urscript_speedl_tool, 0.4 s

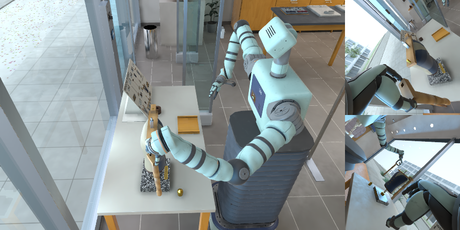R 235 910 1263, -39 77 -50, -47 -64 -61, 43, tips 13 1 105, 13 77 105, 5 37 62. L -83 727 626, -8 100 -3, 51 2 -86, 33, tips 13 -6 105, 12 -65 105, 5 -38 52. Base. Camera 1142, -1 64 77, 100 1 0

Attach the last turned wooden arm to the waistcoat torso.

speedl(in_tool([0.000, 0.000, 0.000, 0.00, 0.00, 0.00]), a=5) # right
rq_move(117) # right
set_thumb([0.000, 0.000, 0.000]) # right
set_index([0.000, 0.000, 0.000]) # right
set_middle([0.000, 0.000, 0.000]) # right
speedl(in_tool([0.036, -0.115, -0.012, 0.04, -0.01, 0.70]), a=5) # left
rq_move(200) # left
set_thumb([-0.003, 0.000, 0.000]) # left
set_index([0.000, 0.000, 0.000]) # left
set_middle([0.000, 0.000, 0.000]) # left
set_base([0.000, 0.000, 0.000])
